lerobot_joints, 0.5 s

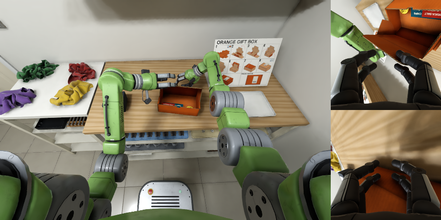R joints 4 54 13 23 68 -104 128, 719 -97 940, 11 57 -82, -15 -80 -58, 27, tips 19 -22 147, 18 21 146, -18 21 147, -18 -21 147. L joints -3 -10 55 90 85 -107 -48, 548 -18 1136, 43 -79 -43, 47 60 -65, 44, tips 19 30 146, 18 -30 146, -18 -30 147, -18 29 147. Torso joints 730. Base. Head 0 56. Camera 107 -1 1564, 56 0 -83, 0 -100 0
{"right_j1.pos": 3.9, "right_j2.pos": 53.8, "right_j3.pos": 13.2, "right_j4.pos": 23.1, "right_j5.pos": 67.6, "right_j6.pos": -103.7, "right_j7.pos": 127.8, "right_grip.pos": 21, "right_thumb_x.pos": 18.5, "right_thumb_y.pos": -21.6, "right_thumb_z.pos": 146.7, "right_index_x.pos": 18.4, "right_index_y.pos": 21.0, "right_index_z.pos": 146.5, "right_middle_x.pos": -18.4, "right_middle_y.pos": 21.2, "right_middle_z.pos": 146.7, "right_ring_x.pos": -18.4, "right_ring_y.pos": -21.5, "right_ring_z.pos": 146.6, "left_j1.pos": -2.6, "left_j2.pos": -10.1, "left_j3.pos": 54.6, "left_j4.pos": 90.5, "left_j5.pos": 84.7, "left_j6.pos": -107.0, "left_j7.pos": -47.8, "left_grip.pos": 35, "left_thumb_x.pos": 18.6, "left_thumb_y.pos": 30.0, "left_thumb_z.pos": 146.3, "left_index_x.pos": 18.4, "left_index_y.pos": -29.8, "left_index_z.pos": 146.4, "left_middle_x.pos": -18.4, "left_middle_y.pos": -29.9, "left_middle_z.pos": 146.6, "left_ring_x.pos": -18.4, "left_ring_y.pos": 29.3, "left_ring_z.pos": 146.7, "t1.pos": 729.8, "forward.pos": 0.0, "left.pos": 0.0, "turn_left.pos": 0.0, "pan.pos": 0.0, "tilt.pos": 56.0}

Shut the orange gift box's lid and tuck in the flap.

{"right_j1.pos": 4.0, "right_j2.pos": 53.9, "right_j3.pos": 13.0, "right_j4.pos": 23.0, "right_j5.pos": 67.6, "right_j6.pos": -103.7, "right_j7.pos": 127.7, "right_grip.pos": 21, "right_thumb_x.pos": 18.5, "right_thumb_y.pos": -21.7, "right_thumb_z.pos": 146.7, "right_index_x.pos": 18.4, "right_index_y.pos": 21.1, "right_index_z.pos": 146.4, "right_middle_x.pos": -18.4, "right_middle_y.pos": 21.2, "right_middle_z.pos": 146.6, "right_ring_x.pos": -18.4, "right_ring_y.pos": -20.7, "right_ring_z.pos": 146.6, "left_j1.pos": -2.5, "left_j2.pos": -9.9, "left_j3.pos": 54.6, "left_j4.pos": 90.3, "left_j5.pos": 84.8, "left_j6.pos": -107.2, "left_j7.pos": -47.6, "left_grip.pos": 34, "left_thumb_x.pos": 18.5, "left_thumb_y.pos": 30.0, "left_thumb_z.pos": 146.0, "left_index_x.pos": 18.4, "left_index_y.pos": -29.4, "left_index_z.pos": 146.3, "left_middle_x.pos": -18.4, "left_middle_y.pos": -30.0, "left_middle_z.pos": 146.5, "left_ring_x.pos": -18.4, "left_ring_y.pos": 29.6, "left_ring_z.pos": 146.8, "t1.pos": 729.8, "forward.pos": -0.1, "left.pos": 0.0, "turn_left.pos": 0.0, "pan.pos": -0.2, "tilt.pos": 56.0}
